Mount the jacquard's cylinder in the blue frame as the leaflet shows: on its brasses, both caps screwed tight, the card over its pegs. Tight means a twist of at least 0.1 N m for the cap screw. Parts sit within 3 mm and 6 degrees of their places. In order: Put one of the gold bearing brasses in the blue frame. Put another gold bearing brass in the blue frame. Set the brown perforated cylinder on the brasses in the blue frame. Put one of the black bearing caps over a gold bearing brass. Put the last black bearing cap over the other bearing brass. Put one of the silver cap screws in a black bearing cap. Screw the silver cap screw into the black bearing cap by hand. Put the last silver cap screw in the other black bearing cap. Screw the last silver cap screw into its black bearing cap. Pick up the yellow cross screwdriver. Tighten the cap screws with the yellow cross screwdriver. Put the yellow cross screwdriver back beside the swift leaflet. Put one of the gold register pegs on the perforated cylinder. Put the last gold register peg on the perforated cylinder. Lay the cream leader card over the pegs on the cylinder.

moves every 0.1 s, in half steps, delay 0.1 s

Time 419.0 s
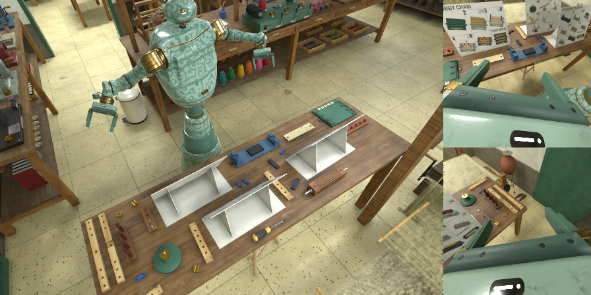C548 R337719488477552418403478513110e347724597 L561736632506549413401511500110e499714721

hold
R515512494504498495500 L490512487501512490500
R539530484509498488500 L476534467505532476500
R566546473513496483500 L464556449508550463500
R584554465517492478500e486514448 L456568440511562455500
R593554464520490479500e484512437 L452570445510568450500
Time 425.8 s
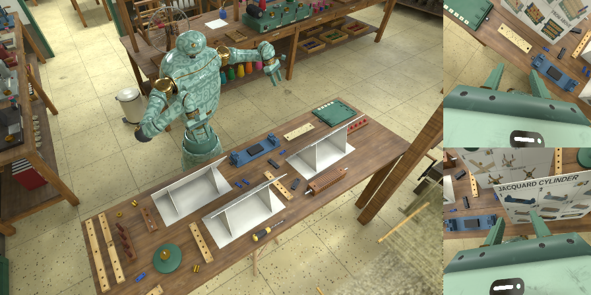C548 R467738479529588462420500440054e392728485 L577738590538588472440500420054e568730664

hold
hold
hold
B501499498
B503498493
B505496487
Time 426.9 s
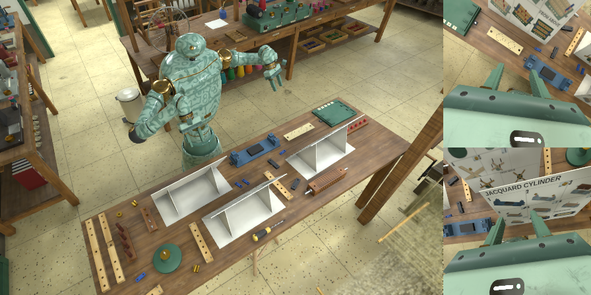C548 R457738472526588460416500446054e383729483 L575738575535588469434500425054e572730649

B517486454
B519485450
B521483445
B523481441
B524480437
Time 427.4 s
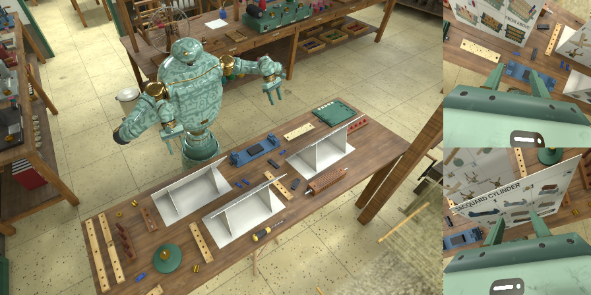C548 R434738459519588457408500461054e362729483 L567738540530588463422500437054e577730614

R498500501 B525479434
B526478430
B527477428
B527476426
B528476423
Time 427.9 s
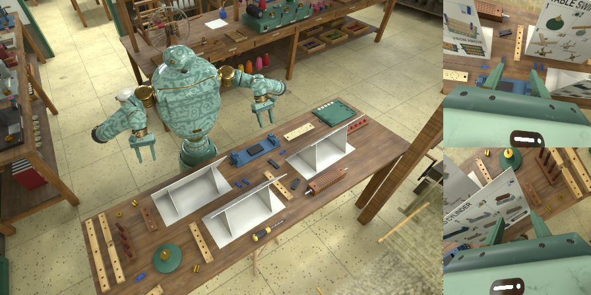C548 R397738448508588453401500484054e333729488 L546738494520588457409500458054e573730564

B529475421
B529475421
B529475421
B530475420
L499498503500498500500 B530474420
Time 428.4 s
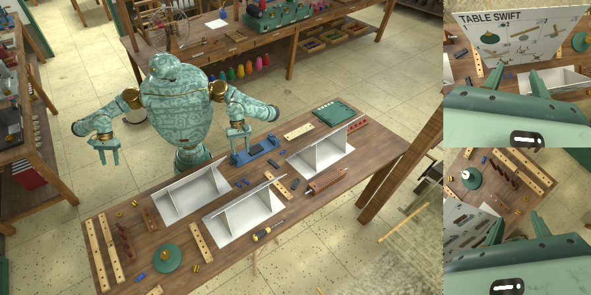C548 R352738446495588453401500512054e302729503 L507738449507588454401500485054e553730509

B529474421
L499498503500500500500 B529475421
B528476424
B528476425
B527477428
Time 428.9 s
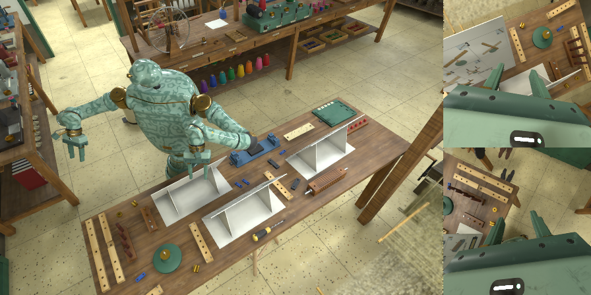C548 R307738458482588457408500540054e276729526 L458738416494588454401500513054e518730460

B526478430
B525479433
B524480437
B523481440
B521483444
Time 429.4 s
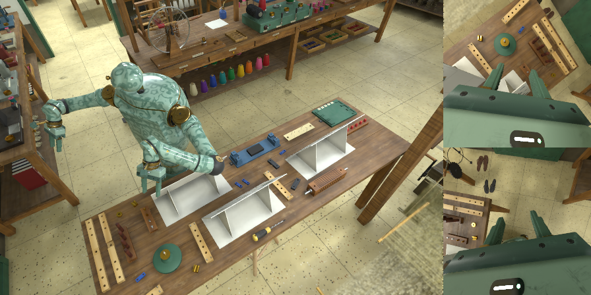C548 R273738478471588462421500561054e259729552 L408738400483588457407500537054e478730428

B519485449
B517486454
B516487459
B514489464
B512490469
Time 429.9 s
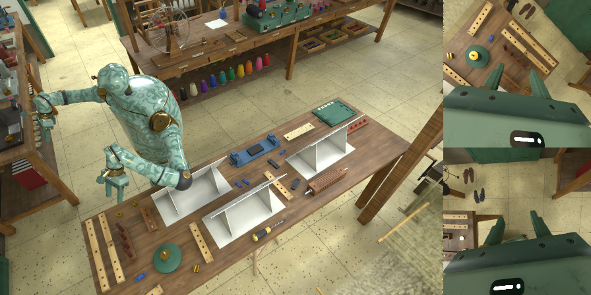C548 R252738497465588468433500574054e251729572 L371738397475588460415500553054e444730411

B509492475
B507494481
B505496486
B504498492
hold
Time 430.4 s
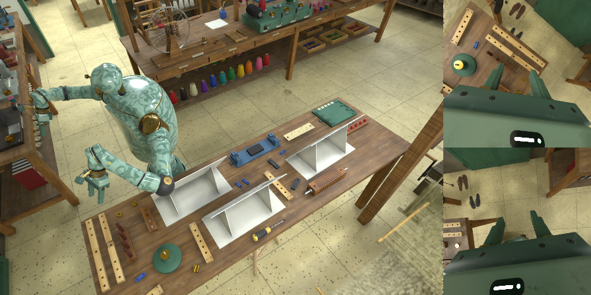C548 R243738508463588471440500580054e249729583 L353738398472588463420500560054e428730406

hold
hold
hold
hold
hold
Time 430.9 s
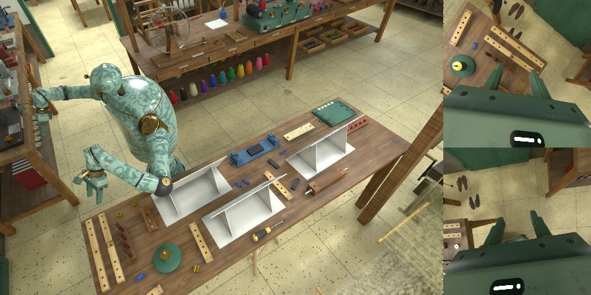C548 R242738508462588472440500580054e249729583 L352738398472588463420500561054e426730405

hold
hold
L525516488500486500500e532494507
L552536474500470500500e560496516
L576550463500458500500
L584556458502454499500
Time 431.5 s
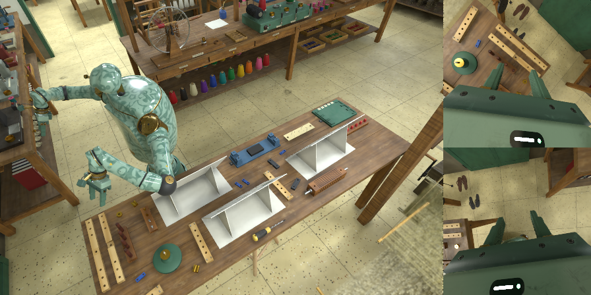C548 R242738508462588471440500580054e249729583 L357742395476588460415500552054e433730407

L588560456502452499500
L588560456500450500500
L590560457500450500500
L590558457500450500500
L589558458502450499500
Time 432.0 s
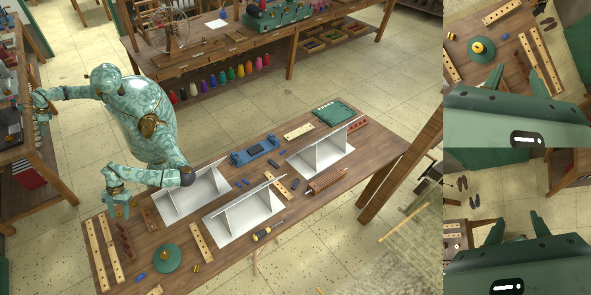C548 R242738508462588471440500580054e249729583 L379758384494589455401499511054e453725416

L587558459502450499500
L588560460500452500500
L590560459500452500500
L590558459500450500500
L588558460500450500500
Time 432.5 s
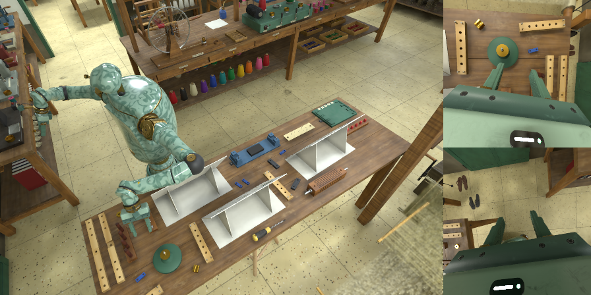C548 R242738508462588471440500580054e249729583 L402774373514590458406500467054e462715422

L586560461500450500500
L587560463500450500500
L587560463501450502500
L586560461501450502500
L585560462501452502500
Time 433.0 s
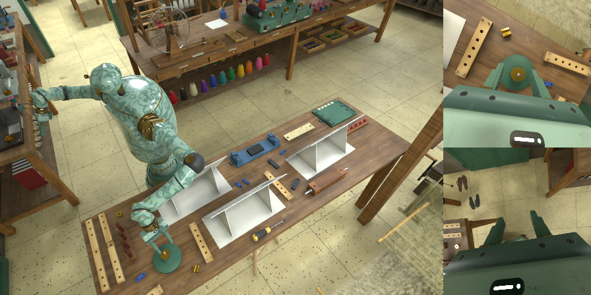C548 R242738508462588471440500580054e249729583 L425790362531590470430500429054e462716422

L583560463500452500500
L579558465500454500500
L571552470500458500500
L552538479498468501500
L531524489498480501500
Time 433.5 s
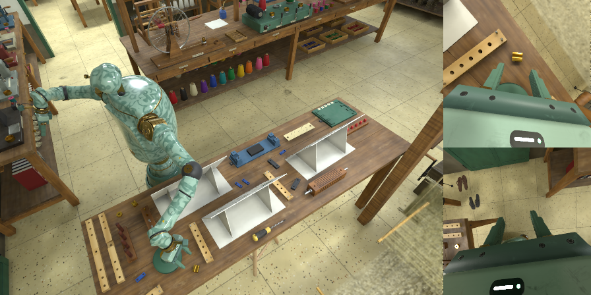C548 R242738508462588471440500580054e249729583 L446805353540591486466500406054e457727419

L513510495
L502502499500498500500
hold
hold
hold
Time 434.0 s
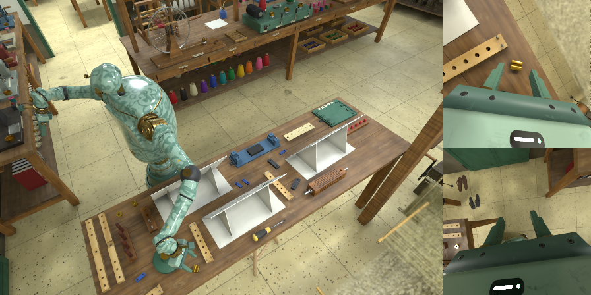C548 R242738508462588472440500580054e249729583 L450808351541591489475500403054e456731419

L502526499
L505550497
L508558498
L510546497500502500500
L511534498
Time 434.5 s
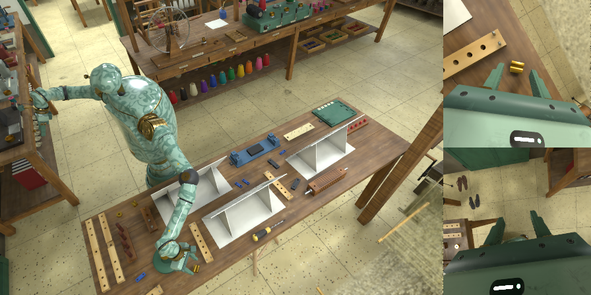C548 R242738508462588472440500580054e249729583 L451818351541591489475500403054e453736418

L511524498
L507514500
hold
hold
L500498500
L500500500500500500470
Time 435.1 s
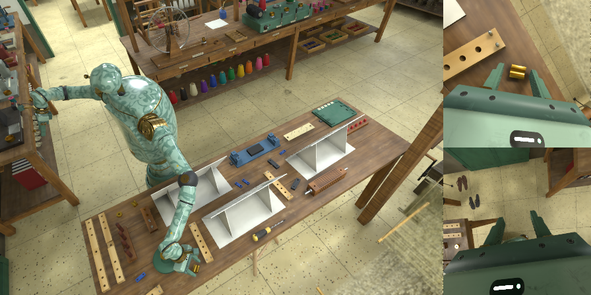C548 R242738508462588472440500580054e249729583 L453822350541591489474500403054e452739418

hold
hold
L500498500
hold
L500498500500500500493
L500498500500500500504
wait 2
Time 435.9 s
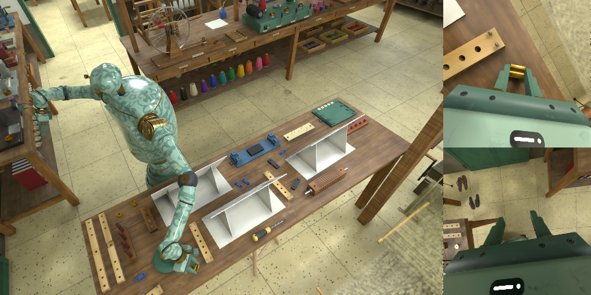C548 R242738508462588472440500580054e249729583 L453822350541591489474500403030e451740418

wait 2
L497474502500504500500
L490446506500510500500
L470424513500524500500
L450416522500538500500
L437412527500548500500
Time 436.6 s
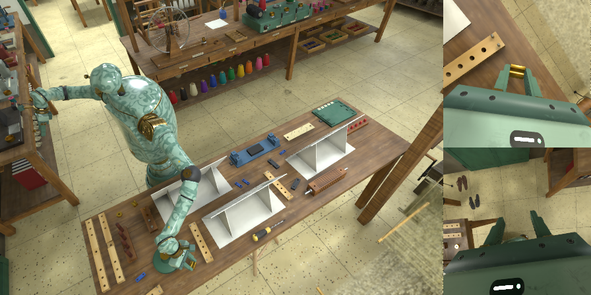C548 R242738508462588472440500580054e249729583 L449811352539590484462500407030e456732419

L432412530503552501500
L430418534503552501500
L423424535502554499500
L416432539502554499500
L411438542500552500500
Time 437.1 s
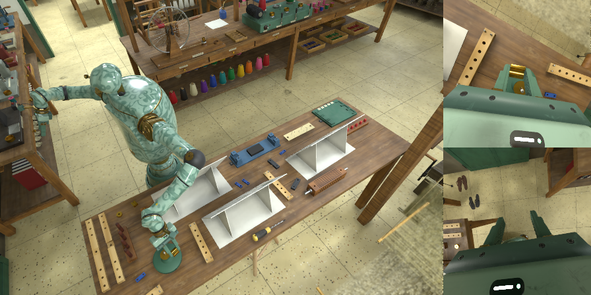C548 R242738508462588472440500580054e249729583 L431790360528590468425500434030e463711423

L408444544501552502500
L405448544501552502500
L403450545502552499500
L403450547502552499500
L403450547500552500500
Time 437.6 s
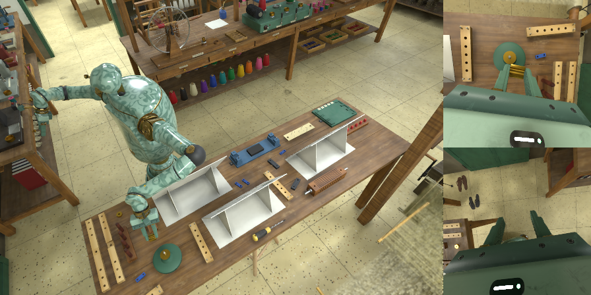C548 R242738508462588472440500580054e249729583 L407776371511591459403501475030e464706425

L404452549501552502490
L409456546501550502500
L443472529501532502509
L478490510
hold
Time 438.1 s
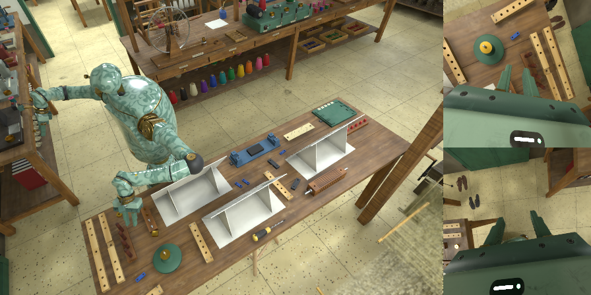C548 R242738508462588472440500580054e249729583 L387766381495591458401500512024e461714422

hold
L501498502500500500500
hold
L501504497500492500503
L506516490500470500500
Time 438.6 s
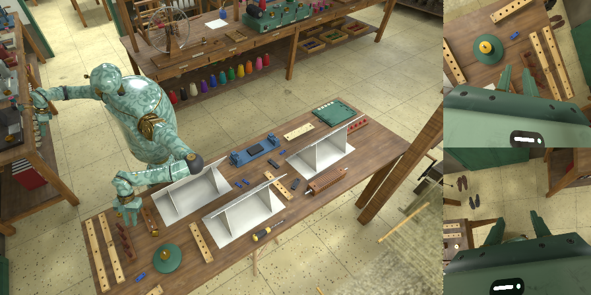C548 R242738508462588472440500580054e249729583 L387766381495591458401500512024e461715422

L508528482500446500504
L512536477500428500500
L513540479500418500504
L513540483500414500500
L513538486500416500504
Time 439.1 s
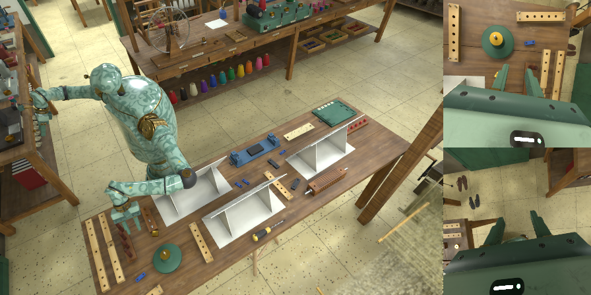C548 R242738508462588472440500580054e249729583 L390774376517591462410499457035e451732416

L513538490500416500500
L513538495500416500504
L512538497500416500500
L511538503500416500500
L511536507500416500500
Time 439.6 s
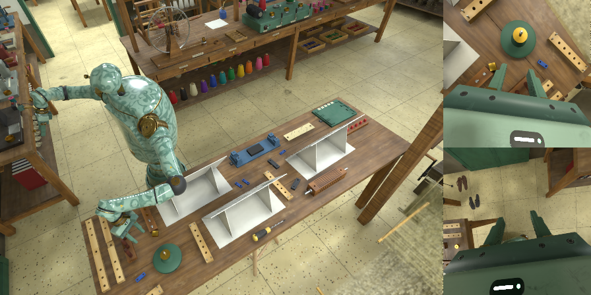C548 R242738508462588472440500580054e249729583 L393784374538591485463500407043e440737411

L511536510500416500500
L508536514500418500500
L507536517498416501503
L507534519498416501500
L509536523499418503500
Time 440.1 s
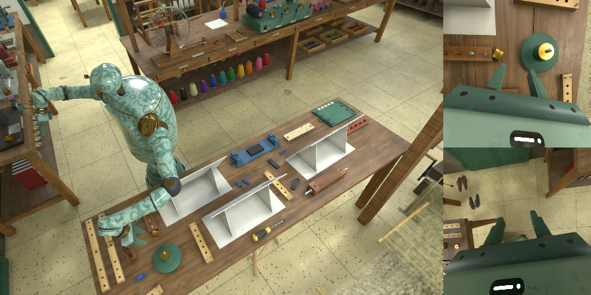C548 R242738508462588472440500580054e249729583 L395794377539591515538499407046e434736409

L508536525499418503500
L507534528498418501500
L505534529500418500500
L506534531501420502500
L505532529499424503500
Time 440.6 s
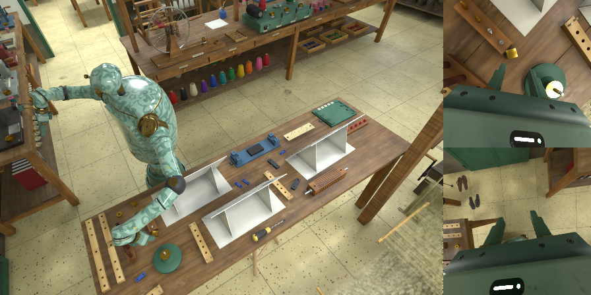C548 R242738508462588471440500580054e249729583 L397804384518591537591499458046e439736411

L505526525498434501500
L503518517498454501500
L502510511499474503500
hold
L501498502500498500500
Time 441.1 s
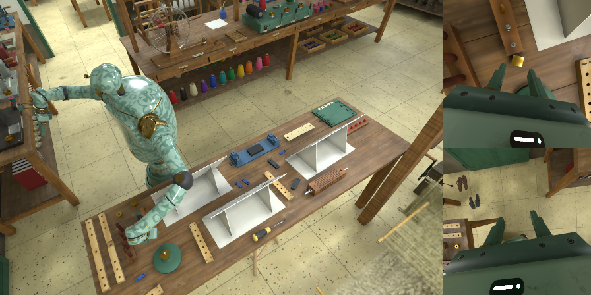C548 R242738508462588472440500580054e249729583 L397809389500591541600500500046e447734414

L500498500500500500500
hold
hold
L500528504
L501554509
L502560511
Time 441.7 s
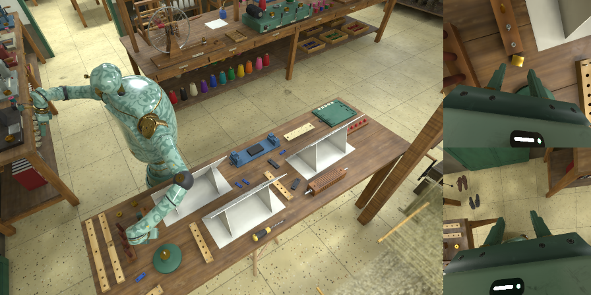C548 R242738508462588472440500580054e249729583 L397811390500591541600500501046e447735414

L502548511
L501536513
L502526511
L500514507
hold
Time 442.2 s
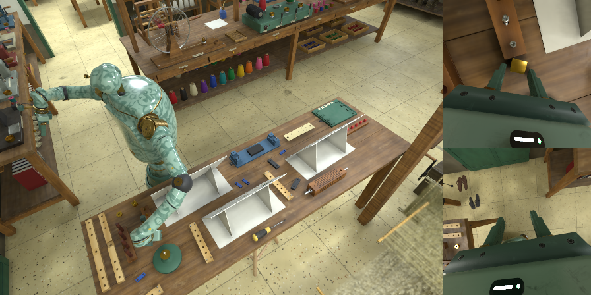C548 R242738508462588472440500580054e249729583 L397823393500591541600500501046e446740415

hold
hold
L501504502500500500475
hold
hold
hold
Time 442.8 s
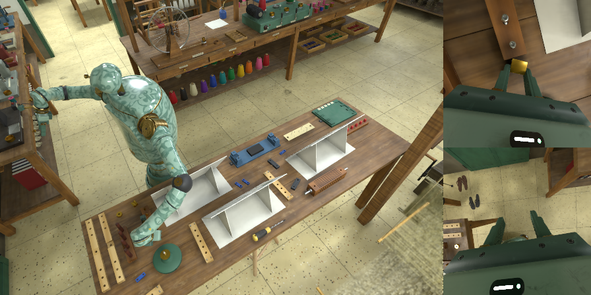C548 R242738508462588471440500580054e249729583 L397823393500591540600500501029e446740415

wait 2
L497480499
L494456497
L479432500
L466422508
L455416515503500501500
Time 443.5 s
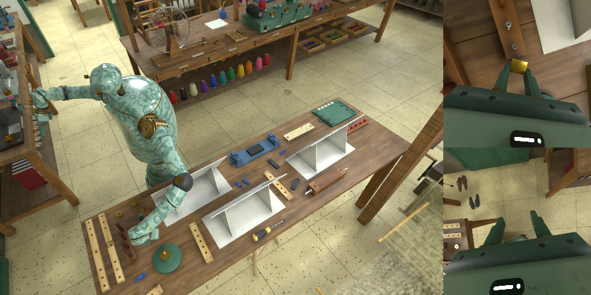C548 R242738508462588472440500580054e249729583 L396816392500592540600500501030e447737414

L452414517
L452412517
L449412516
L452422517
L455432515
